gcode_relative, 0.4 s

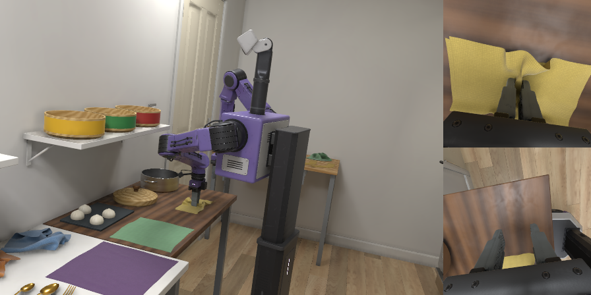R 362 -362 907, 2 -9 -100, -99 -17 0, 44. L 368 -141 814, 0 0 -100, 13 -99 0, 12. Base. Camera -567 1549 1457, 43 -88 -18, -88 -45 11

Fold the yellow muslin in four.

T2 G91 G1 X0.1 Y-0.1 Z10.6 A0.0 B0.0 C0.0 S51.7
